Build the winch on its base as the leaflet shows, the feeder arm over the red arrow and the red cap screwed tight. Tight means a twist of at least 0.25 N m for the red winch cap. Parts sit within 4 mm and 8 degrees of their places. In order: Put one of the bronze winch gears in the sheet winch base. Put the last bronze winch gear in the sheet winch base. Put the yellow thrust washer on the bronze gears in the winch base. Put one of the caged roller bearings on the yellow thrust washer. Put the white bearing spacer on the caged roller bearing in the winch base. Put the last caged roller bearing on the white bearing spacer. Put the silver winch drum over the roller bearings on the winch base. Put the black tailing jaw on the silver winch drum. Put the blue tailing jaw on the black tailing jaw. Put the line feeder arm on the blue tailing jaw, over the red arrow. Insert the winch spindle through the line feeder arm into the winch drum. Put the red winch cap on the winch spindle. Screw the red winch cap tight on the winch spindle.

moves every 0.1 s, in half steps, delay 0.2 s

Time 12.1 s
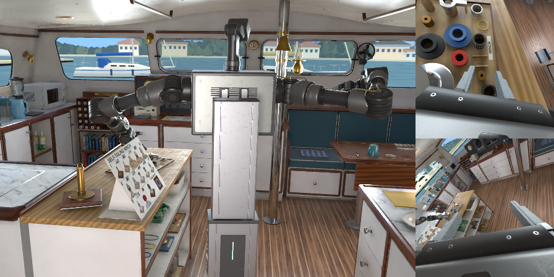C513 R665550725455539580588533534110e666544614 L411654777535579551582500443045e374567689

hold
hold
hold
L499518502
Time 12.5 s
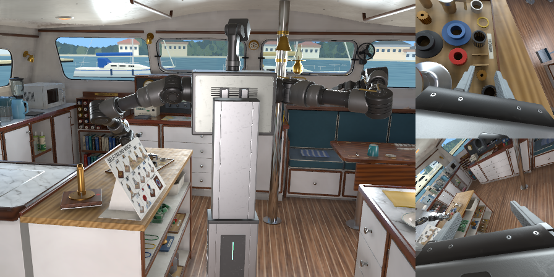C513 R665550725455539580588533534110e666544614 L411657777535579551582500443045e375569690

L500536504
L501546503
L499542502
L500534500
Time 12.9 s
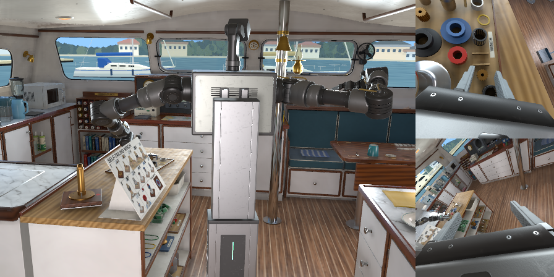C513 R665550725455539580588533534110e666544614 L411660778535579551582500443045e376571691

L500522500
L500514500
L500508500
L500504500
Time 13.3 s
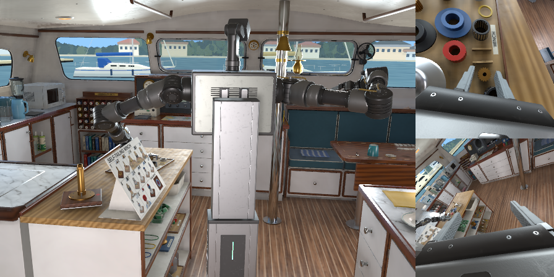C513 R665550725455539580588533534110e666544614 L411667778535579551582500443045e378576692

hold
L500500500500500500472
hold
hold
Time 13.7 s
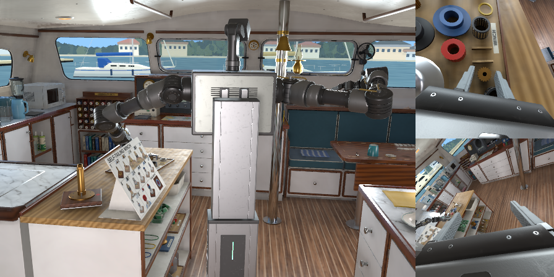C513 R665550725455539580588533534110e666544614 L411668778535579551582500443045e378577693

L500500500
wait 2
L500498500
L500488500
L500476500
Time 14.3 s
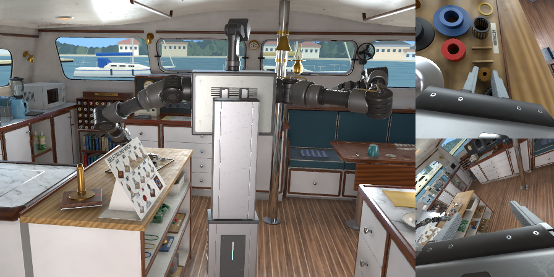C513 R665550725455539580588533534110e666544614 L411668778535579551582500443029e378577693

L498462499
L500454500
L500460500
L500476500
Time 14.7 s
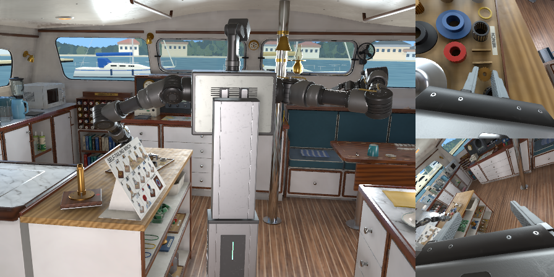C513 R665550725455539580588533534110e666544614 L411664778535579551582500443029e377574692

L500490500
L499496502
hold
hold
